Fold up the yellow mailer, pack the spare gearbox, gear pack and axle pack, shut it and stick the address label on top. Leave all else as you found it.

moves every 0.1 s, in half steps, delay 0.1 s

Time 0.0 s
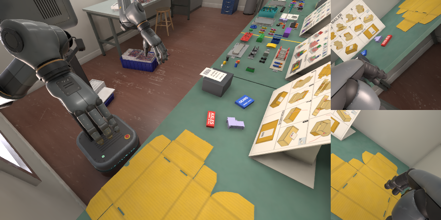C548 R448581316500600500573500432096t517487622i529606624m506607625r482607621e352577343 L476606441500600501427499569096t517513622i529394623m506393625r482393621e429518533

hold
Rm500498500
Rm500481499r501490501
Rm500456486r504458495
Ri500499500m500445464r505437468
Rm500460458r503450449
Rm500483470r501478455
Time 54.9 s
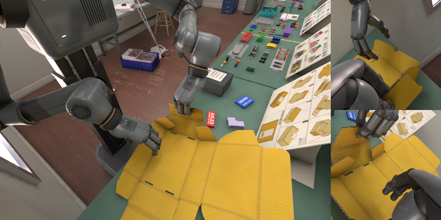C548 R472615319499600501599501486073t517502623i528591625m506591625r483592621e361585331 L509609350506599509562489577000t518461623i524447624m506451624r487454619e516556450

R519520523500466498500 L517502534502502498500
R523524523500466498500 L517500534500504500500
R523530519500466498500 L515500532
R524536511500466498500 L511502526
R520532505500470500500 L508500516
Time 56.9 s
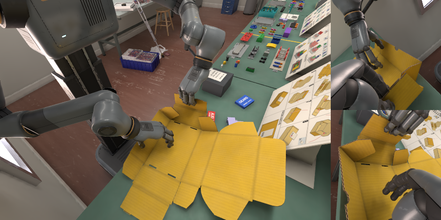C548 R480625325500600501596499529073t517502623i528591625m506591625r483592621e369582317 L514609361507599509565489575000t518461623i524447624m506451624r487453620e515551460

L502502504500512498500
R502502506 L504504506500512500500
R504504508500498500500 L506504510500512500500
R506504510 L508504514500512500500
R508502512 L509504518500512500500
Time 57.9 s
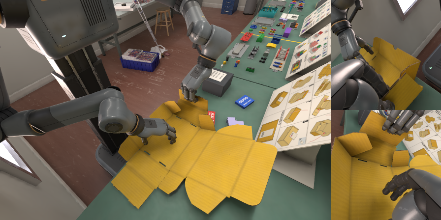C548 R482627329500600502596499529073t517502623i528591625m506591625r483592621e371583319 L517611368509599508578488562000t518462622i524447624m506451624r487453620e516549462

R502500504 L504500506500502500500
hold
R500500500
hold
R500502500
Re502492500 L500502500e500492500
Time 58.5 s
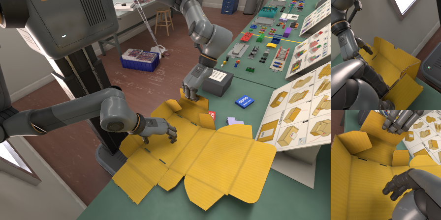C548 R483627330500600502596499529073t517502623i528591625m506591625r483592621e372584319 L518611369509599508578488561000t518462622i524447624m506451624r487453620e516549463

Re502482502 Le498486498
Re502474506 Le496484498
Re502472506 Le494482498
Re502470506 Le494480496
Re502470506 L500500500e494480496
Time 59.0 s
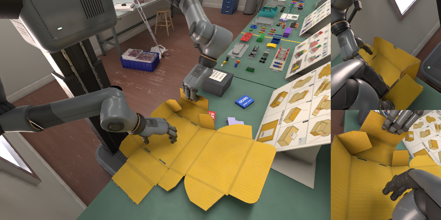C548 R483627330500600502596499529073t517502623i528591625m506591625r483592621e372579320 L518611369509599508578488561000t518462622i524447624m506451624r487453620e515545462

R500500500e502474506 L500498500e494482496
Re502482504 Le496486498
R500498500 Lr500501500
hold
hold
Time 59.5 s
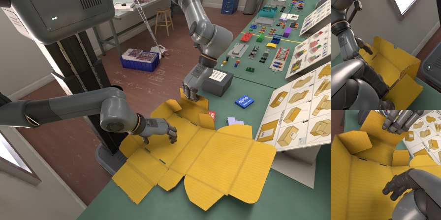C548 R483627330500600502596499530073t517502623i528591625m506591625r483592621e372573321 L518611369509599508578488561000t518462622i524447624m506451625r487453620e514541461

hold
hold
Re503508526
Re505518552
Re508520562
Re510518562
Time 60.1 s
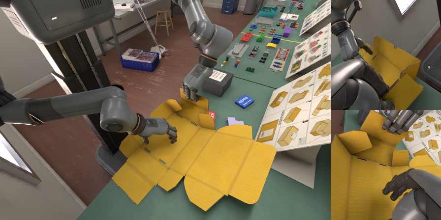C548 R483627330500600502596499530073t517502623i528591625m506591625r483592621e373576330 L518611369509599508578488561000t518462622i524447624m506451625r487453620e514541461

Re509512544
hold
hold
R500502500
R498514500 L498498500500498500500
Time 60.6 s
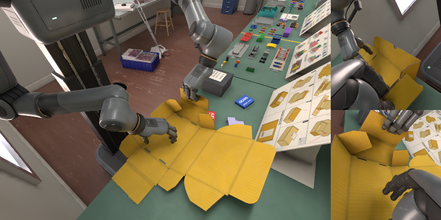C548 R483627330500600502596499529073t517502623i528591625m506591625r483592621e374577336 L518611369509599508578488561000t518462622i524447624m506451625r487453620e514541461

R496526500500498502500 L500498500498496500500
R496532500 L500500500498496500500
R498532500 L500500500500496500500
R500530500
R500526500
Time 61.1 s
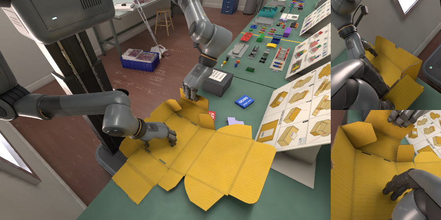C548 R482635330499600502595500530073t517502623i528591625m506591624r483592621e374577336 L518611369508599508576489564000t517462622i524447624m506450625r487453620e514541462

R496520500
hold
R494520498t500501501m500502501
hold
R494520498t500502501m500503502 L500498498t501477490i499513494m500511493
L500490498t500492497i500505498m500504498r500501500
